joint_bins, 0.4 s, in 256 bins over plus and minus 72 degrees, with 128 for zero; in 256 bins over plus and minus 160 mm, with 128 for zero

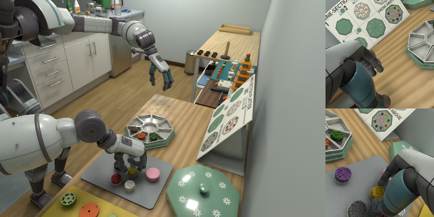R joints 91 47 -70 101 -124 57 -155, 793 -140 44, 0 1 -100, 87 50 1, 19, tips 21 30 153, 23 85 155, 9 54 92. L joints 79 74 -52 119 60 -63 36, 677 357 136, -1 0 -100, -98 17 1, 59, tips 21 -18 153, 33 -98 154, 9 -98 154. Torso joints 402. Base. Camera 1071 -577 647, -31 78 -55, 92 39 5

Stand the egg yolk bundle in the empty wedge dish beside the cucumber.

128 128 128 128 128 128 128 4 129 131 127 129 125 127 128 127 125 128 128 128 128 128 128 128 128 128 128 128 128 128 128 128 128 128 128 128 128 128
